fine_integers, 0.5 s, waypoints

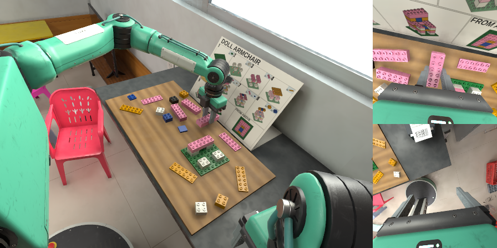R 443 -334 268, 0 0 -100, 0 -100 0, 110. L 672 207 58, 0 0 -100, 21 -98 0, 31. Base. Camera 288 -346 642, 34 64 -69, 92 -39 8
44256,-33383,26790,-31414,1,34,11000,67168,20716,5824,-31194,-3335,-83,3063,0,0,0

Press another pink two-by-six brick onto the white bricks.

44239,-33436,26780,-31421,1,13,11000,63394,11808,9887,-31212,-3006,-107,41,3,-5,-3
